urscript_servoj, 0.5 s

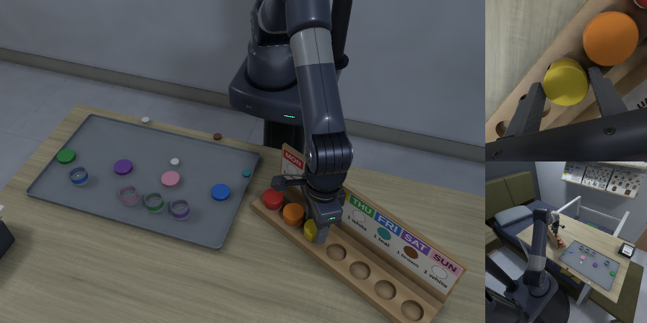R joints -27 51 69 0 60 -95, 544 247 55, 1 0 -100, -84 -54 -1, 50. Torso joints 505. Base. Camera 1118 302 871, -63 -24 -74, -34 94 -1
servoj([-0.4712, 0.8900, 1.2019, -0.0005, 1.0427, -1.6658])
rq_move(139)
set_torso([0.505])
set_base([0.000, 0.000, 0.0000])

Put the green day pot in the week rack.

servoj([-0.3673, 0.7508, 1.2322, 0.0004, 1.1517, -1.7700])
set_base([0.000, 0.000, 0.0004])
